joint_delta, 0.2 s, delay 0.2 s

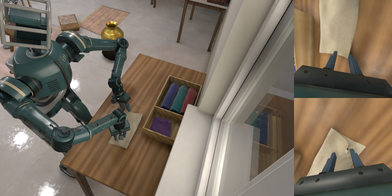R joints 82 14 -105 82 85 -73 -68, 470 -29 22, 0 -1 -100, -68 -74 1, 44. L joints 63 53 -92 124 40 -69 166, 416 164 30, 42 -10 -90, -90 6 -42, 36. Torso joints 373. Base. Camera 793 -562 1102, -21 62 -76, 92 38 6

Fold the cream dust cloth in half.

R493498497495495505499500 B500500500
